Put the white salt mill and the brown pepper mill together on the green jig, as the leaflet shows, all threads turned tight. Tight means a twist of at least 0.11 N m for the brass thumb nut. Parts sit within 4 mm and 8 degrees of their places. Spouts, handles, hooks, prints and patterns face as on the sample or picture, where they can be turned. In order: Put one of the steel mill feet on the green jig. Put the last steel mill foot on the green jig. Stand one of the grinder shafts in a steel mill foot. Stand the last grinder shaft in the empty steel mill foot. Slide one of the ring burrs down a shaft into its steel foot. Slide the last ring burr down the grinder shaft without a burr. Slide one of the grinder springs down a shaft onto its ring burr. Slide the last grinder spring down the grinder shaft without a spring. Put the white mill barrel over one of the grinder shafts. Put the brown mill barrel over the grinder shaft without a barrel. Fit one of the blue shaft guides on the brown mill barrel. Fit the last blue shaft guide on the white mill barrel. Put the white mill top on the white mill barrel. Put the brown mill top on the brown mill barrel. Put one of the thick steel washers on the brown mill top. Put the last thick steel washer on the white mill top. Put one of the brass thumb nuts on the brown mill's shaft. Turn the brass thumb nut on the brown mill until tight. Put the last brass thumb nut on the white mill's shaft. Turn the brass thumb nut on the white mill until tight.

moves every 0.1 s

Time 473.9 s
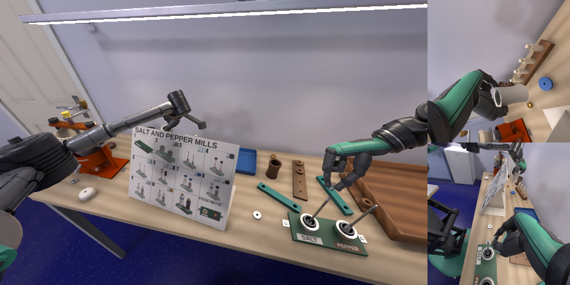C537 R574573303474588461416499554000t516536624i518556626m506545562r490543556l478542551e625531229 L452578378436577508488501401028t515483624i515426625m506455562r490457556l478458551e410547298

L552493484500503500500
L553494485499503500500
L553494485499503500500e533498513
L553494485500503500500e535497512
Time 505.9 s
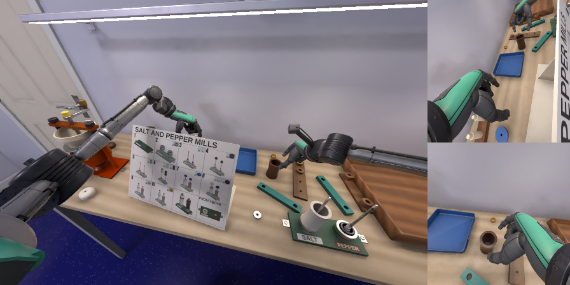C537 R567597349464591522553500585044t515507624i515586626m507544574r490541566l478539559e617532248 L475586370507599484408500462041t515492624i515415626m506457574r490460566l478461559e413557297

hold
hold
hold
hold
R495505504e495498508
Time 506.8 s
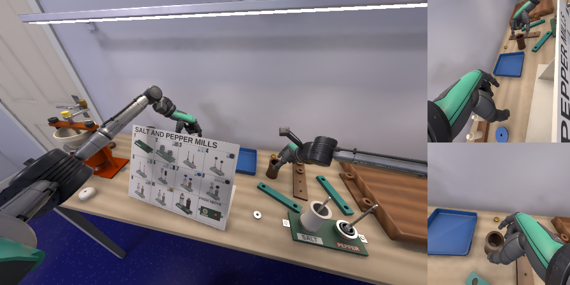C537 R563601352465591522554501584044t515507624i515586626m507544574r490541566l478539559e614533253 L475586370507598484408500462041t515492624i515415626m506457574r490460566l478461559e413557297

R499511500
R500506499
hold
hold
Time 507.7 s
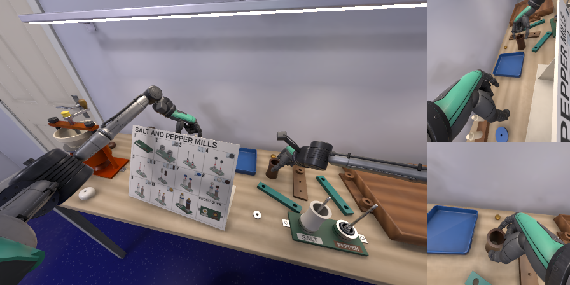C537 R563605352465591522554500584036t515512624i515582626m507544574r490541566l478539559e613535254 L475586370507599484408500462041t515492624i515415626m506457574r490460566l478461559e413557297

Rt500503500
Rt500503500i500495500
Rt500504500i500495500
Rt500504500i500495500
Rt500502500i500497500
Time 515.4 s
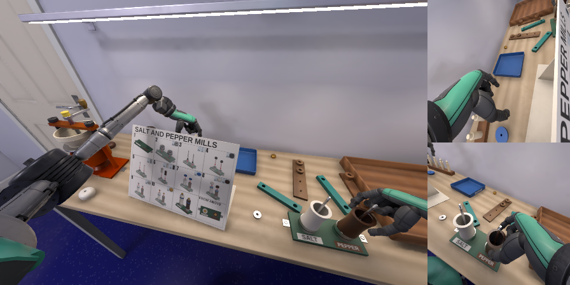C537 R598595293457590502505500600037t515511624i515581625m507545565r490542557l478541552e621542184 L475586370507599484408500462041t515492624i515415626m506457574r490460566l478461559e413557297

Rm500499507r500498506l500499504
R500498499m500500506l500499502
R508490499l500500502
R519481499r500500502
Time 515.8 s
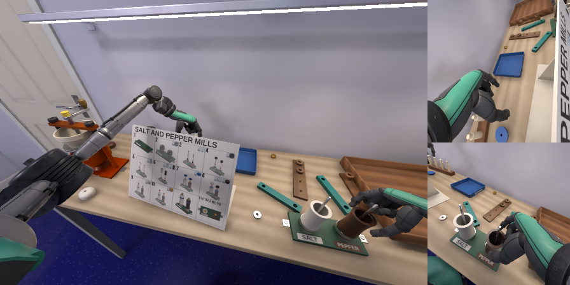C537 R598594292457590502505500600039t515509624i515583625m507543573r490540562l478540555e621542183 L475586370507599484408500462041t515492624i515415626m506457574r490460566l478461559e413557297

R531483495500502500500r500500502l501500502
R541491490500505499500t500499500i500502500r500500502
R547500484500510499500r500500502l500500502e492507486
R550508480499513499500m500500501l500500502e490508482
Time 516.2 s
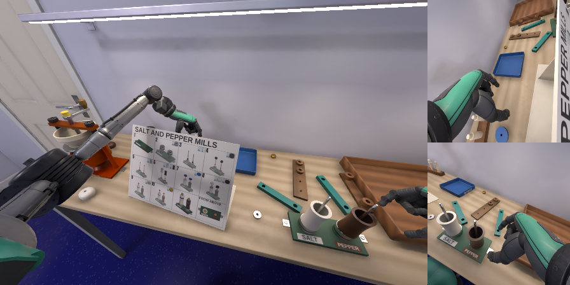C537 R615589289458591506513500599041t516509624i515585625m507544574r490540565l479539558e619543179 L475586370507598484408500462041t515492624i515415626m506457574r490460566l478461559e413557297

R550512479499514499500e491506485
R550512479499514498500e492504487
R550512479499514498500e493503489
R551512479499514498500e495504493
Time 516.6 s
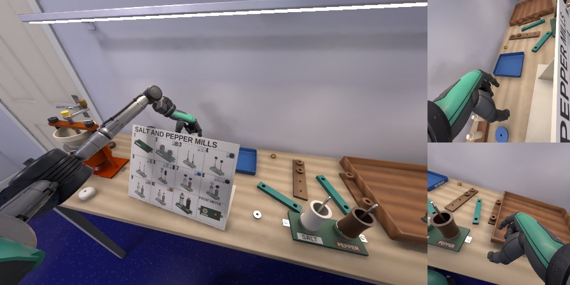C537 R637594280462591513533501594041t516509624i515585625m507544574r490540566l478539559e616545173 L475586370507598484408500462041t515492624i515415626m506457574r490460566l478461559e413557297

R551512479499515498500
R550513479499515499500
R549512480499514499500
R549512480499514498500
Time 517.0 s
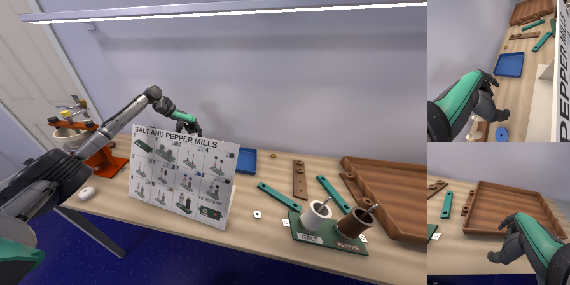C537 R656599273466592519551501586041t516509624i515585625m507544574r490540566l478539559e615546173 L475586370507599484408500462041t515492624i515415626m506457574r490460566l478461559e413557297

R550512480499514498500e503503506
R551511480499514498500
R550511480499514498500
R549512479499515498500
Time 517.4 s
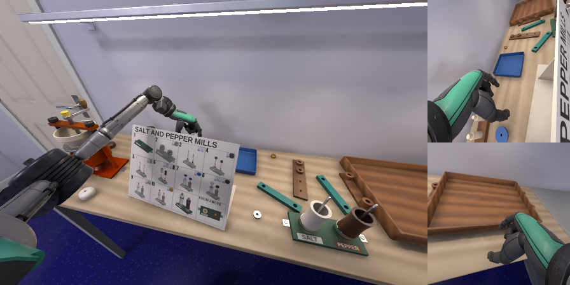C537 R681605263472593525569501572041t516509624i515585625m507544574r490540566l478539559e617546177 L475586370507599484408500462041t515492624i515415626m506457574r490460566l478461559e413557297

R550512480499515498500
R548513481499514498500
R540513485499511498500
R529512489500509498500
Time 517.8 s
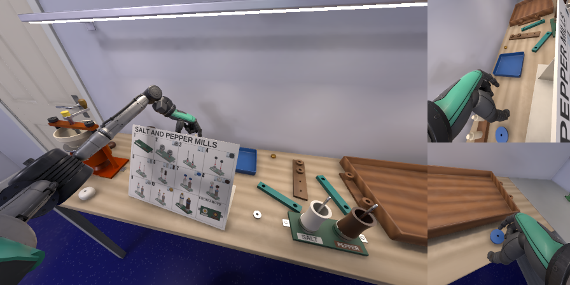C537 R699610256479593528581501558041t516508624i515585625m507544574r490540566l478539559e621545185 L475586370507599484408500462041t515492624i515415626m506457574r490460566l478461559e413557297

R516507494500505498500
R506502498
hold
hold
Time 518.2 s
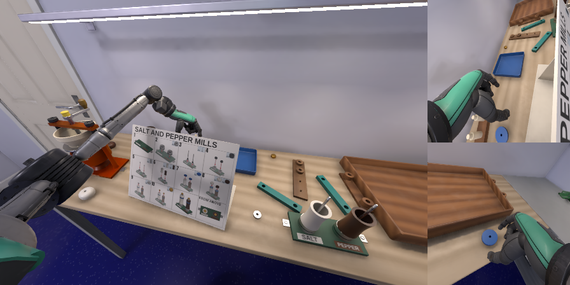C537 R705612254482594530584499554041t516508624i515585625m507544574r490540566l478539559e623544188 L475586370507599484408500462041t515492624i515415626m506457574r490460566l478461559e413557297

hold
hold
R499506508
R499513514499500500500
R500515514
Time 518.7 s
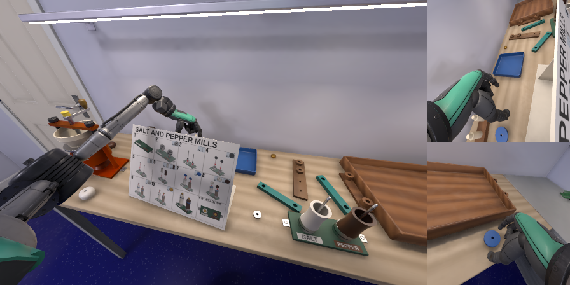C537 R705615257482594529584500554041t516508624i515585625m507544574r490540566l478539559e624544191 L475586370507599484408500462041t515492624i515415626m506457574r490460566l478461559e413557297

R500513508
R500508503
hold
hold
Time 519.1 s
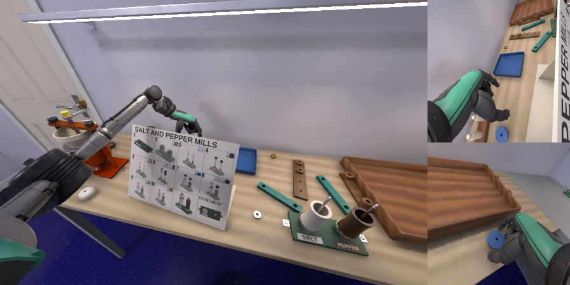C537 R705619259482594529585500553041t516508624i515585625m507544574r490540566l478539559e625541196 L475586370507599484408500462041t515492624i515415626m506457574r490460566l478461559e413557297

Rt500503500i500497500
Rt500505500i500495500
R500500500i500495500
Rt500504500i500495500
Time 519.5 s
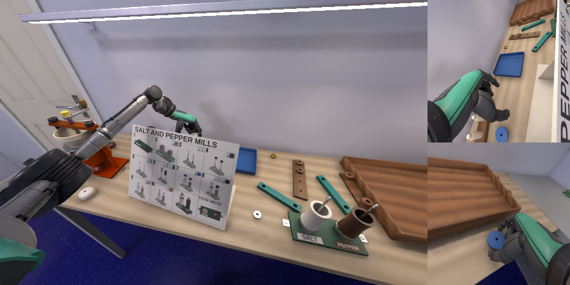C537 R705619259482594529585500553035t516512624i515581625m507544574r490540566l478539559e625541196 L475586370507599484408500462041t515492624i515415626m506457574r490460566l478461559e413557297

Rt500503500i500495500
Rt500503500i500495500
Rt500504500i500495500
Ri500499500
Rt500505499i500495499m500500499
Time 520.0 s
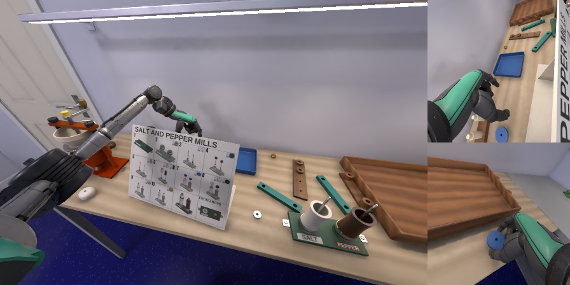C537 R705619259482594529585500553030t515516625i515576626m507544574r490540566l478539559e625541196 L475586370507599484408500462041t515492624i515415626m506457574r490460566l478461559e413557297

Rt500510498i501489498m500500497r500500497l501500498
Rt501515498i502484497
Rm500500497r500500497l501500497
Rt501516498i502484497m500500497r500500497
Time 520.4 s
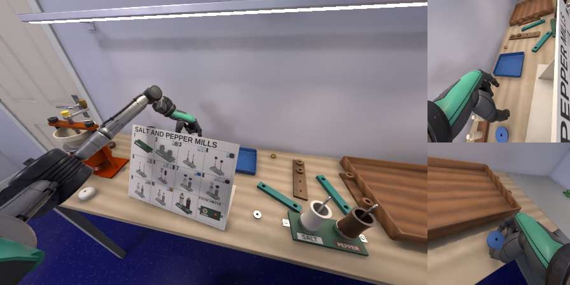C537 R705619259482594529585500553027t515517624i516574625m507544571r490540563l479539557e625541196 L475586370507599484408500462041t515492624i515415626m506457574r490460566l478461559e413557297

Ri501484497m500500497r500500497l501500498
Rm500500497r500500497l500500498
R499498500t501516497m500500497r500500497l500500498
R494489502500499501500
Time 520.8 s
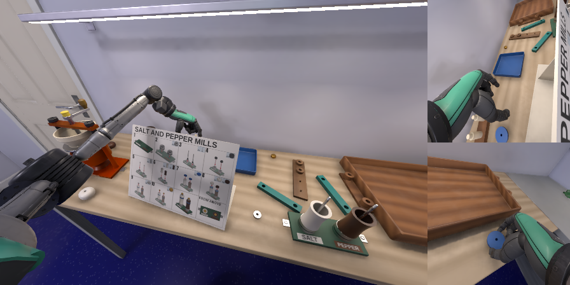C537 R704618259482594529584500554027t515517624i515574625m507544567r490540559l479539554e625541195 L475586370507599484408500462041t515492624i515415626m506457574r490460566l478461559e413557297

R487479505500497501500m500500497r500501498l500501498e494499479
R475472509500493500500e492498472
R464469513500490500500
R459471515500488500500m500501498r499501499l500501499
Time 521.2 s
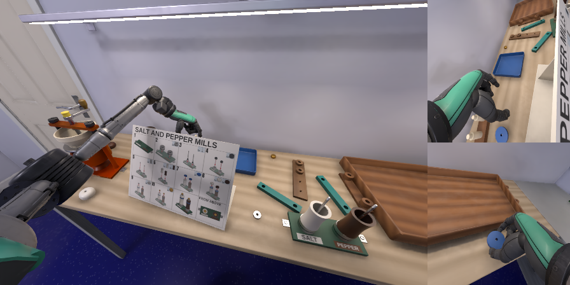C537 R693607264479594526578500563027t516517624i515574625m507544564r490541558l479540552e622541185 L475586370507599484408500462041t515492624i515415626m506457574r490460566l478461559e413558297

R456476516501487500500
R453480518501486501500
R452481518500486501500t500516497r500501499l500501499
R452482518500486501500
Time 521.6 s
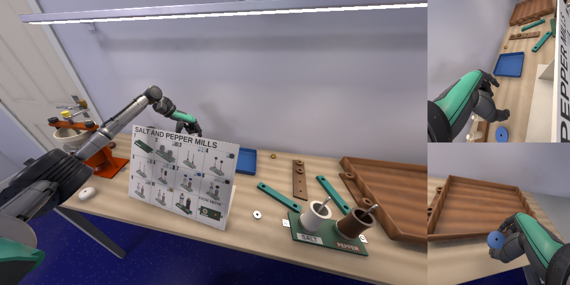C537 R673598270475594522564500577028t515517624i515574625m507545563r490542557l478542551e618540177 L475586370507598484408500462041t515492624i515415626m506457574r490460566l478461559e413557297

R452482518500486501500e495502492
R452482518501486502500
R452482518501486502500
R452482518500487501500
